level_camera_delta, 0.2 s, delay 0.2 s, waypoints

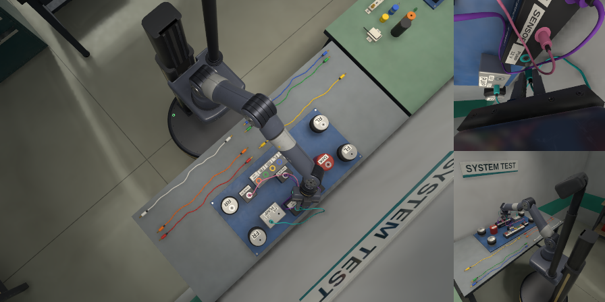R 324 1259 -72, -3 82 -58, 100 -1 -7, 15. Base. Camera 1370, 0 99 14, 100 0 0

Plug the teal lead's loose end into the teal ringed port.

R499517500500500500485 B500500500
